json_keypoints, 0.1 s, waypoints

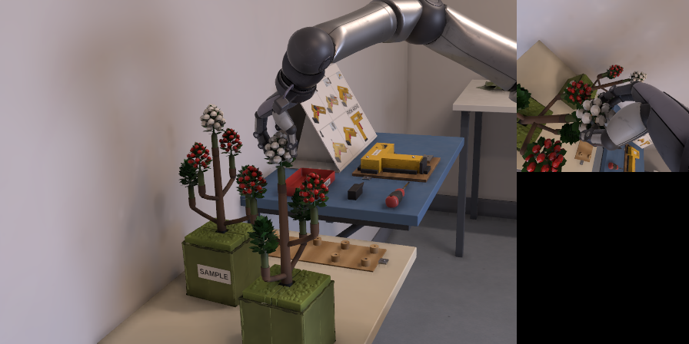R 528 57 400, -10 -20 -98, 90 -44 0, 40, tips 14 11 104, 22 64 105, 6 63 105, -9 36 47. Base. Camera 216 1068 705, 31 -90 -31, -95 -31 -6
{"arm": {"points": [539.8, 80.4, 516.7, 501.0, 69.7, 399.8, 554.9, 43.4, 399.7], "thumb": [14.0, 11.0, 104.5], "index": [21.9, 64.5, 105.4], "middle": [5.7, 62.7, 105.4], "ring": [-9.0, 35.8, 46.7]}, "base": [0.0, 0.0, 0.000]}

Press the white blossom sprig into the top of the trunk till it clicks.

{"arm": {"points": [539.1, 80.2, 516.8, 501.1, 69.5, 399.7, 554.7, 43.7, 399.7], "thumb": [13.9, 9.4, 104.5], "index": [21.9, 66.0, 105.4], "middle": [5.7, 64.2, 105.4], "ring": [-8.5, 35.3, 47.2]}, "base": [0.6, -0.1, 0.000]}
